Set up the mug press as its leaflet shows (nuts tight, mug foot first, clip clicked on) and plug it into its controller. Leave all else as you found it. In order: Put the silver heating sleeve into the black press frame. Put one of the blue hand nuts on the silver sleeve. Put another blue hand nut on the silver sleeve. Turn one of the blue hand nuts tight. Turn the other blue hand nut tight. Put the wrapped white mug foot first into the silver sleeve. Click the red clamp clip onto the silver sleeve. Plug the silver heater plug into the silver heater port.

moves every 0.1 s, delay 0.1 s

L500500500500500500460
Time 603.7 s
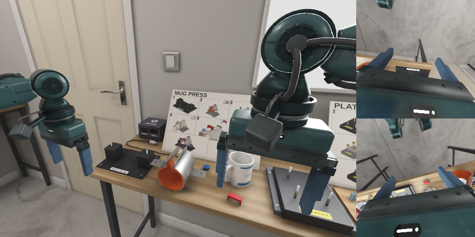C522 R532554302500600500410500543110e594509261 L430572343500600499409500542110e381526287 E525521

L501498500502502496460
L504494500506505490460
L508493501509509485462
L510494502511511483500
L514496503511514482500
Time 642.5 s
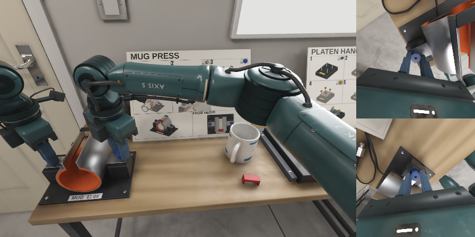C536 R463585327500600501583500444023e536534313 L418586322500600499583499444023e372540264 E495536

R500501498499499500510 L501500503501499500510
R500501498499495501508 L501500503501495500508
R500501498499488500500 L501500503501488500500
R500501499499472500500 L500501500501472500500
R500501499499456500500 L500500499501457499500
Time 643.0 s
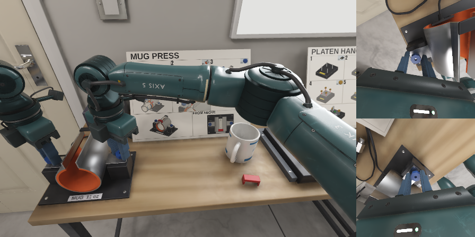C536 R462585326500600501589500454023e536534313 L418586323500600500589500455031e372540265 E495536

R500501499500447500500 L500500500500449499500
R500500499500446500500 L500500500500447500500
R500500499500446500500 L500500500500447500500e501497501
R500500500500446500500 L500500500500446500500
R500500500500447500500 L500500500500447499500
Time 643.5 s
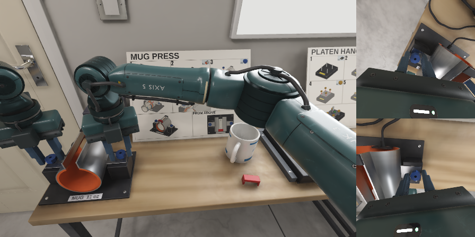C536 R463586326500600500589500545031e536535313 L418587323500600500590500544031e372541264 E495536

R500500501500447501500 L500500500500447499500
R500500500500447501500e502501500 L500500500500447500500e500497500
R500500500501447500500 L500500500500447500500
R500500500501447500500 L500500500500446499500
R500499500500447500500 L500500500500447499500
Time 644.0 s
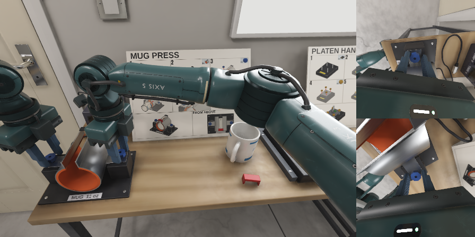C536 R462585326500600500514500599031e536535313 L418586323500600500515500599031e372539264 E495536

R501500500500446500500 L500500500500447500500
R500500500500447500500 L500500500500447500500e500498500
R500500500500447500500 L500500500500447499500
R500500500500448501500 L500500500500447499500
R500500500500447501500 L500500500500447499500
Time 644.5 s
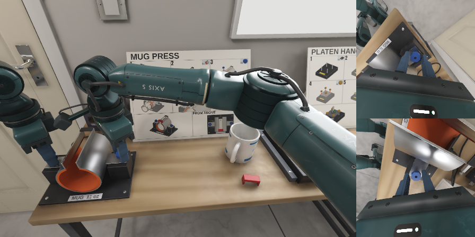C536 R463586326500600500427500568031e536536314 L418587323500600501427500569031e372540264 E495536

R500500500500446500500 L500500500500446499500e500496499
R499500500500447500500 L500500500500447499500
R500500500500447500500 L500500500499447500500
R500500500500447500500 L500500500499447500500
R500500500501447500500 L500500500500447499500
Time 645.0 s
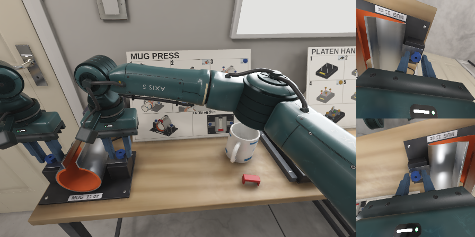C536 R463585326500600500402500478031e536537314 L418586323500600500402500479031e372539264 E495536

R500500500501447500500 L500500499501447499500
R500500500500450500469 L500500499500450500469e499497498
R500501500500468500500 L500500500500468500500
R500501500500489500500 L500500501500489500500
R500501500500503500500 L501500501500503500500
